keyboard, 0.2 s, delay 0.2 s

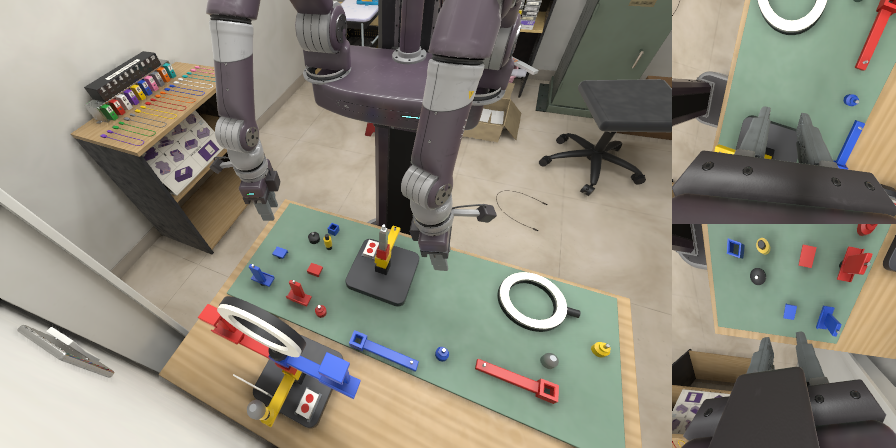R -224 569 512, 0 100 1, -8 1 -100, 32. L 164 592 365, 25 97 -1, -29 7 -95, 36. Base. Camera 765, -8 78 62, 99 11 0

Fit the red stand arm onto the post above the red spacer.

L> d30 f22 s37 i1 e1 j2
